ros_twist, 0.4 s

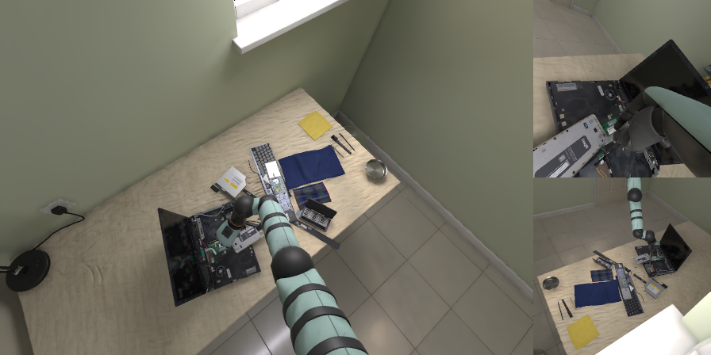R 411 24 873, 13 0 -99, -30 95 -4, 0, tips 15 39 124, 21 54 125, 5 50 124, -12 43 55, -28 40 51. Base. Camera 246 -34 1777, 31 -22 -93, -59 -81 0

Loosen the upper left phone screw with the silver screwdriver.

twist: {linear: {x: -0.006, y: 0.003, z: 0.000}, angular: {x: -0.06, y: -0.03, z: 0.24}}
gripper: {position: 0.000}
thumb: {thumb_x: -0.001, thumb_y: -0.002, thumb_z: 0.001}
index: {index_x: 0.000, index_y: 0.000, index_z: 0.000}
middle: {middle_x: 0.000, middle_y: 0.003, middle_z: 0.001}
ring: {ring_x: 0.000, ring_y: 0.000, ring_z: 0.000}
little: {little_x: 0.000, little_y: 0.000, little_z: 0.000}
cmd_vel: {linear: {x: 0.000, y: 0.000}, angular: {z: 0.000}}
